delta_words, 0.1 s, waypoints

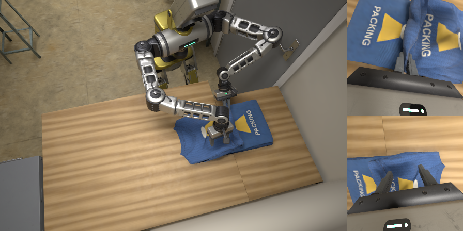R 253 1059 297, 13 95 -27, -92 1 -39, 69. L 332 1140 507, 23 76 -60, -96 8 -27, 8. Base. Camera 1223, 2 93 38, 100 -3 0

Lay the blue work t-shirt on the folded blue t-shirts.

R right 12 up 3 away 11 cw 8 tipright 3 L up 1 tipaway 0 close 3 B500500500
